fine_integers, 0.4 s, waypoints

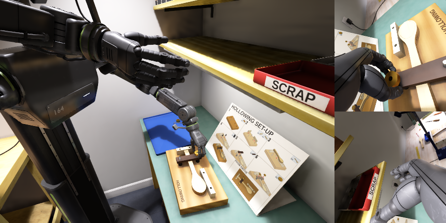R 515 -79 646, 74 65 -16, 59 -75 -30, 81, tips 13 -10 103, 18 89 104, 3 90 105, -11 90 102, -24 88 86. L 490 254 100, -2 2 -100, -78 63 3, 29, tips 14 -19 105, 21 -61 106, 5 -62 106, -8 -33 48, -18 -33 44. Base. Camera 619 -371 703, -34 80 -49, 93 35 -8
51457,-7948,64570,-19616,-4128,-14866,8060,1252,-1035,10329,1775,8899,10427,330,8963,10528,-1055,8991,10218,-2364,8786,8575,48994,25401,9969,13483,-28216,-393,2943,1449,-1917,10453,2065,-6074,10561,533,-6166,10564,-785,-3325,4843,-1819,-3304,4370,0,0,0

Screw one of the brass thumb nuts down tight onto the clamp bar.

51487,-7985,64570,-19613,-4119,-14878,8060,1252,-1034,10329,1776,8898,10428,330,8961,10528,-1056,8989,10218,-2364,8785,8576,49156,25278,10314,26319,-17274,-53,3098,1349,-1817,10453,1961,-6086,10558,530,-6118,10565,-785,-3425,5243,-1822,-3302,4684,-10,-4,3
